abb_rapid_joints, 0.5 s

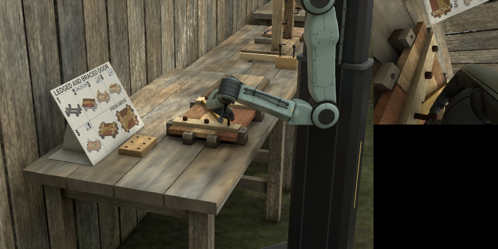R joints 47 -13 126 -60 -103 13, 104 -315 106, -72 4 -70, -9 -99 4, 3, tips 22 40 149, 22 71 150, 8 54 76, -13 52 68. Torso joints 670. Base. Camera 1823 847 870, -73 -58 -36, -62 79 -1
MoveAbsJ [47.0,-13.1,125.6,-60.1,-102.6,13.2], vmax, fine, tool0;
g_MoveTo 3.1;
Set_thumb [21.7,40.2,148.8];
Set_index [21.6,71.2,149.9];
Set_middle [8.4,53.7,75.7];
Set_ring [-13.5,52.2,67.5];
Set_torso [669.6];
Set_base [0.0,0.0,0.0];

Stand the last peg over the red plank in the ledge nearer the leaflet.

MoveAbsJ [47.1,-13.6,123.6,-59.6,-101.2,15.4], vmax, fine, tool0;
g_MoveTo 0.0;
Set_thumb [23.2,53.1,145.2];
Set_index [23.5,58.5,146.0];
Set_middle [8.3,53.8,75.9];
Set_ring [-13.4,51.8,67.0];
